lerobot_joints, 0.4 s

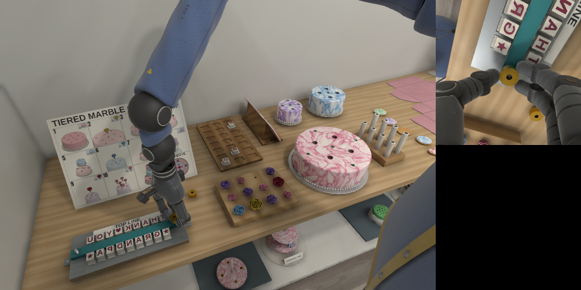R joints 103 14 -134 111 -47 -1 -163, 636 -36 907, -1 0 -100, 96 -27 -1, 22, tips 0 -24 177, 15 21 178, -15 21 178. Torso joints 851. Camera 244 271 1563, 46 -62 -64, -82 -57 -3
{"j1.pos": 103.2, "j2.pos": 14.5, "j3.pos": -134.3, "j4.pos": 111.5, "j5.pos": -47.4, "j6.pos": -1.5, "j7.pos": -163.1, "grip.pos": 15, "thumb_x.pos": 0.0, "thumb_y.pos": -24.1, "thumb_z.pos": 176.8, "index_x.pos": 15.2, "index_y.pos": 20.5, "index_z.pos": 178.2, "middle_x.pos": -15.2, "middle_y.pos": 20.5, "middle_z.pos": 178.3, "t1.pos": 850.9}

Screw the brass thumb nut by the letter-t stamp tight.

{"j1.pos": 102.1, "j2.pos": 15.3, "j3.pos": -132.6, "j4.pos": 111.4, "j5.pos": -49.4, "j6.pos": -2.5, "j7.pos": -151.0, "grip.pos": 11, "thumb_x.pos": 0.0, "thumb_y.pos": -20.7, "thumb_z.pos": 175.4, "index_x.pos": 15.2, "index_y.pos": 15.9, "index_z.pos": 176.9, "middle_x.pos": -15.2, "middle_y.pos": 16.0, "middle_z.pos": 177.1, "t1.pos": 850.7}
